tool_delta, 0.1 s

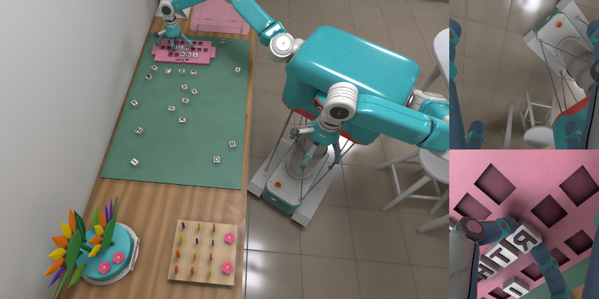R -235 948 1162, 0 100 -1, 6 1 100, 22, tips 0 -18 123, 90 0 114, 0 18 123, -92 0 113. L 282 712 428, 0 100 0, -82 0 58, 126, tips 0 73 123, 73 0 123, 0 -73 123, -73 0 123. Base. Camera 983, 2 86 51, 100 -2 0

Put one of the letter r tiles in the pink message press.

R500500500500500500502t500499500i501500500m500502500r499500499 L500500500500500500500 B500500500
